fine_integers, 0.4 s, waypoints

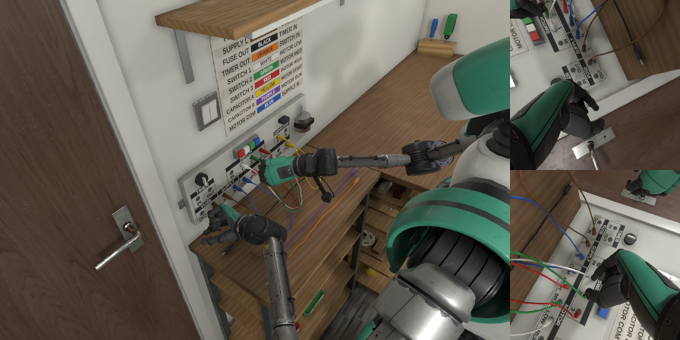R 571 14 179, 81 -39 -44, 39 91 -9, 6, tips 15 31 124, 16 63 125, 7 42 72, -10 41 65, -21 39 58. L 544 294 166, 65 62 -44, -64 76 13, 8, tips 15 -30 124, 15 -63 126, 7 -44 74, -10 -40 66, -21 -39 60. Base. Camera 26 596 831, 56 -54 -63, -74 -66 -9
57144,1441,17935,3602,20117,-3430,612,1541,3120,12449,1550,6301,12521,666,4164,7164,-981,4060,6452,-2110,3883,5839,54406,29433,16554,-6394,19740,5679,802,1508,-3038,12433,1540,-6314,12558,671,-4366,7413,-956,-3974,6566,-2104,-3921,5955,0,0,0

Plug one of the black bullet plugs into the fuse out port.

56804,-8423,18610,6991,18329,-3584,658,1558,3126,12452,1538,6347,12511,585,4261,7329,-979,4052,6583,-2075,3894,5896,54496,27523,15366,-8619,18516,5707,738,1537,-3023,12431,1535,-6371,12513,668,-4370,7427,-958,-3975,6564,-2076,-3925,5913,14,-2,-5
